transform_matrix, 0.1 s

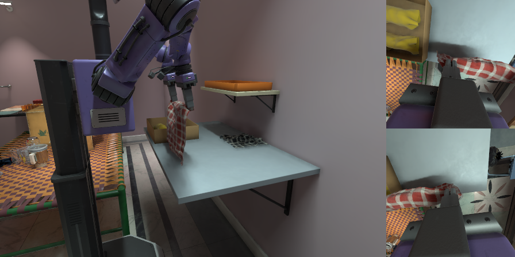R 350 -127 1068, 19 0 -98, 0 -100 0, 3. L 349 86 1068, 18 0 -98, 0 -100 1, 2. Base. Camera 57 -903 1191, 36 90 -26, 93 -37 -1
right matrix: 0.982 0.002 0.188 0.350 0.002 -1.000 -0.002 -0.127 0.188 0.002 -0.982 1.068; gripper: 0.003
left matrix: 0.983 0.002 0.184 0.349 0.003 -1.000 -0.005 0.086 0.184 0.005 -0.983 1.068; gripper: 0.002
base: 0.000 0.000 0.000

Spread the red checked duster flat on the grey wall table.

right matrix: 0.967 0.002 0.256 0.379 0.003 -1.000 -0.005 -0.128 0.256 0.005 -0.967 1.038; gripper: 0.000
left matrix: 0.968 0.002 0.250 0.378 0.001 -1.000 0.004 0.087 0.250 -0.003 -0.968 1.038; gripper: 0.000
